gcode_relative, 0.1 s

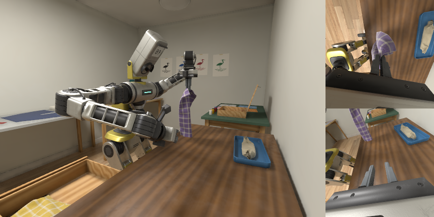R 405 -285 975, 1 89 -45, 100 -1 0, 30. L 312 185 1152, 0 0 -100, 95 -31 0, 5. Base. Camera 666 -860 1203, -46 87 -17, 89 46 0

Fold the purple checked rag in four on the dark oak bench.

T2 G91 G1 X-3.5 Y1.8 Z-0.3 A0.0 B-0.1 C-3.1 S4.6
